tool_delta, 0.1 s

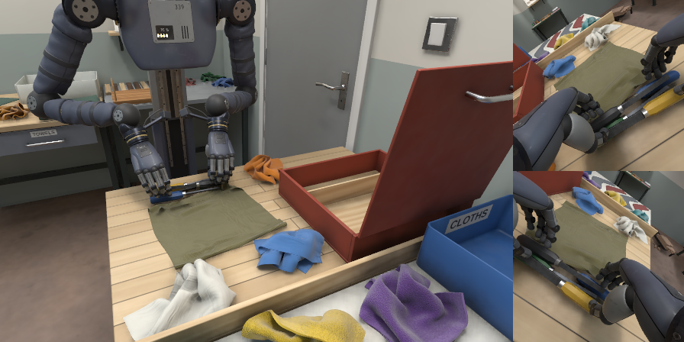R -270 466 796, 15 98 9, 51 0 -86, 37, tips 15 30 123, 21 87 126, 4 77 125, -12 80 122, -27 82 109. L -134 462 850, -17 98 -6, -32 0 95, 27, tips 16 -31 122, 21 -71 125, 4 -75 125, -13 -78 122, -28 -75 109. Base. Camera 1304, 0 46 89, 100 -1 0

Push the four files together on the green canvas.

R500500498500500500497t500501501i500499500m500499501l500498500 L500500498t499501501i500501500m500503500r500500500l500504500 B500500500
